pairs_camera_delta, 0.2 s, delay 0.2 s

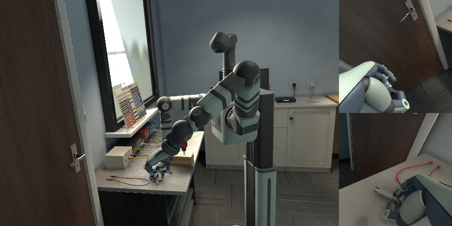R -70 402 1433, 11 96 -28, -99 10 -5, 8, tips 15 25 90, 15 53 91, 5 37 62, -8 34 55. L -39 220 896, 9 91 41, 100 -8 -4, 13, tips 14 -21 91, 14 -58 92, 6 -37 62, -8 -34 56. Base. Camera 739, -8 -96 -25

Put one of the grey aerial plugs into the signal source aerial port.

R: position x=+0 y=+2 z=+0 rotation rx=+0.1 ry=+0.0 rz=+0.0 grip=-8 thumb thumb_x=-1 thumb_y=+4 thumb_z=+0 index index_x=+0 index_y=-7 index_z=+0 middle middle_x=+0 middle_y=+0 middle_z=-1 ring ring_x=+0 ring_y=+0 ring_z=+0 | L: position x=-1 y=+0 z=+0 grip=+1 thumb thumb_x=+0 thumb_y=+0 thumb_z=+0 index index_x=+0 index_y=+0 index_z=+0 middle middle_x=+0 middle_y=+1 middle_z=-1 ring ring_x=-1 ring_y=+0 ring_z=+1
